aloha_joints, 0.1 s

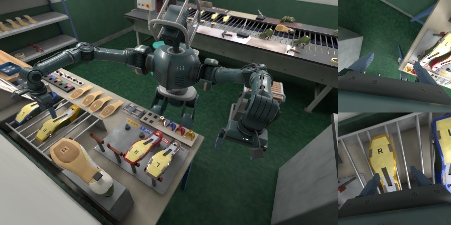R joints 118 52 -122 55 108 -85 10, 562 -497 996, 14 -2 -99, -21 -98 -1, 84. L joints 133 38 -128 52 121 -104 6, 534 394 1126, 0 0 -100, 0 -100 0, 110. Torso joints 316. Base. Camera 891 272 1620, -65 -22 -72, -35 94 3
[2.314, 0.663, -2.231, 0.900, 2.105, -1.809, 0.110, 1.00, 2.068, 0.912, -2.126, 0.954, 1.879, -1.479, 0.176, 0.76, 0.316, 0.000, 0.000, 0.000]

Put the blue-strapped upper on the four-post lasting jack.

[2.316, 0.664, -2.231, 0.904, 2.105, -1.809, 0.112, 1.00, 2.069, 0.914, -2.125, 0.955, 1.879, -1.479, 0.176, 0.76, 0.316, -0.012, -0.025, 0.000]
